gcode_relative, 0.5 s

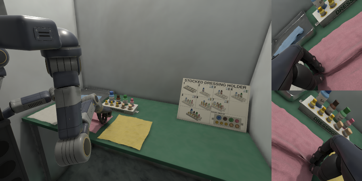R 360 -183 20, 6 0 -100, 100 -5 6, 0, tips 15 31 124, 22 45 124, 6 45 125, -10 43 56, -22 42 51. L 368 25 20, 6 -1 -100, -100 5 -6, 1, tips 16 -32 124, 24 -46 124, 6 -48 124, -10 -43 56, -22 -42 51. Base. Camera -319 -621 541, 89 29 -36, 32 -95 3

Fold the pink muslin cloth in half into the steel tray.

T1 G91 G1 X0.1 Y0.5 Z18.7 A0.1 B-0.2 C0.0 S0.0
T2 G91 G1 X-0.3 Y0.5 Z18.2 A0.0 B0.0 C0.0 S0.0
T2 M100 (middle) 0.4 1.3 -0.2
